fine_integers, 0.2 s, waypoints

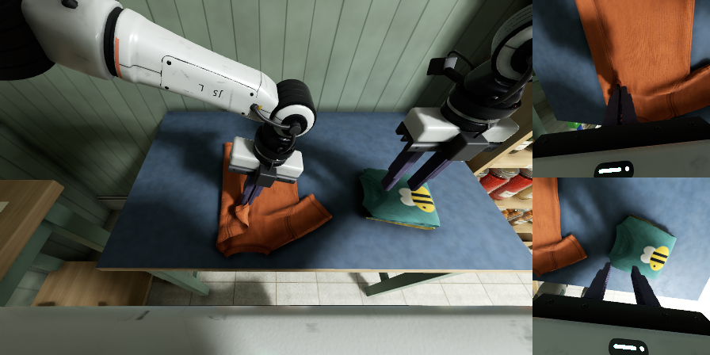R 377 -275 132, 0 0 -100, -1 -100 0, 44. L 386 44 56, 0 31 -95, -1 -95 -31, 3. Base. Head 0 54. Camera 143 0 480, 58 0 -81, 0 -100 0
37711,-27547,13182,31415,-115,48,4402,38650,4415,5585,-28300,127,27,294,0,0,0,-16,9496

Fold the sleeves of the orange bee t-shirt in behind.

37720,-27574,13158,31418,-114,49,4402,38446,3776,4916,-27946,101,-94,0,-1,0,1,-11,9495
